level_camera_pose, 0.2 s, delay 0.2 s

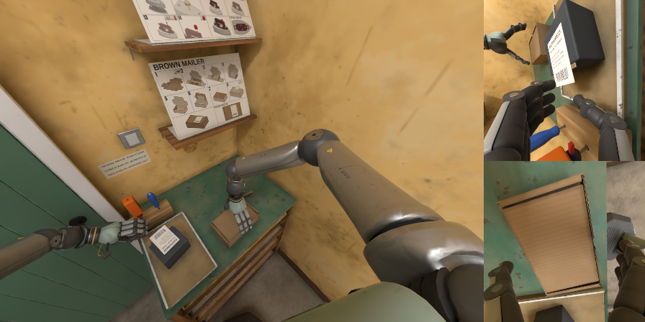R -25 717 415, -1 100 0, 55 0 -83, 126, tips 0 -89 137, 23 87 138, 0 87 139, -23 87 138. L -429 698 327, 77 54 34, -50 84 -21, 28, tips 0 24 145, 23 -22 147, 0 -22 146, -23 -22 147. Base. Head -16 41. Camera 1657, 0 66 75, 100 0 0
R494679354499600500555500417126t500500500i500500500m500500500r500500500 L393675332577554534450584479028t500500500i500500500m500500500r500500500 B500500500 E500500

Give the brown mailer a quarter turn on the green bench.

R492679356501600500570500429126m500501500 L397680333578553534451585479028i500500499
